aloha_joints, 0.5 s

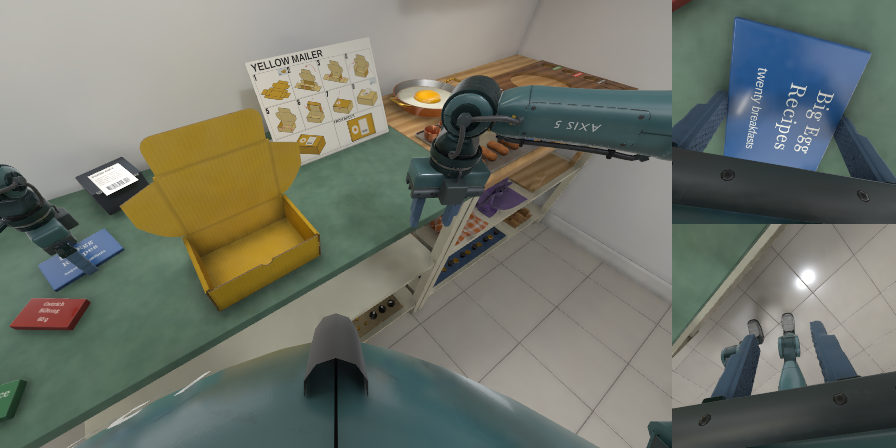R joints 97 42 -101 103 -86 83 -122, 455 -174 152, 0 -1 -100, 4 -100 1, 50. L joints 76 63 -100 51 -80 68 -51, 472 577 12, 1 0 -100, 62 79 0, 100. Torso joints 457. Base. Head 0 48. Camera 108 0 523, 67 0 -74, 0 -100 0
[1.320, 1.097, -1.748, 0.891, -1.395, 1.184, -0.895, 0.91, 1.697, 0.733, -1.771, 1.803, -1.506, 1.443, -2.123, 0.45, 0.457, 0.000, 0.000, 0.000, 0.000, 0.837]

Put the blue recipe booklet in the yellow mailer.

[1.476, 1.301, -1.735, 1.283, -1.518, 1.321, -0.744, 0.87, 1.697, 0.733, -1.771, 1.803, -1.506, 1.443, -2.123, 0.45, 0.457, 0.000, 0.000, 0.000, -0.001, 0.835]
